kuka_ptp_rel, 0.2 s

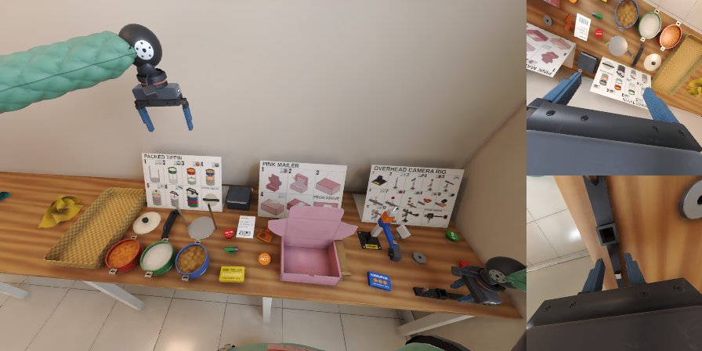R joints 68 100 -121 106 -105 38 -67, 308 -756 48, 0 0 -100, 98 -19 0, 36. L joints 97 54 -85 114 98 -98 61, 698 243 565, 0 0 -100, 0 100 0, 110. Torso joints 863. Base. Camera 142 -9 866, 72 -5 -69, -7 -100 0

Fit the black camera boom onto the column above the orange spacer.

R: PTP_REL {A1 -0.97, A2 -1.78, A3 -1.04, A4 -1.37, A5 -0.37, A6 -2.13, A7 1.08}
